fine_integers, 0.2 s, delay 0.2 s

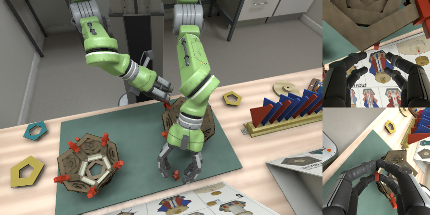R 450 106 129, -5 66 -75, 59 62 51, 0, tips 18 -6 146, 18 7 146, -18 12 147, -18 -10 147. L 700 121 87, 53 -20 -82, 35 94 -1, 38, tips 18 26 147, 18 -27 147, -18 -26 147, -18 26 147. Base. Camera 858 63 609, -59 4 -80, 6 100 1
44992,10604,12899,-8243,-25812,-9532,0,1842,-619,14562,1842,696,14589,-1842,1198,14700,-1842,-992,14743,70035,12090,8667,4441,25002,-1484,3762,1789,2638,14663,1842,-2724,14693,-1842,-2650,14652,-1842,2648,14652,0,0,0

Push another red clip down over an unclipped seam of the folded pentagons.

44899,10468,12915,-8263,-25904,-9484,0,1842,-347,14523,1842,368,14478,-1842,452,14445,-1842,-241,14476,70027,12127,8355,4392,25058,-1412,3632,1840,2493,14662,1842,-2518,14695,-1842,-2517,14656,-1842,2515,14656,1,0,0
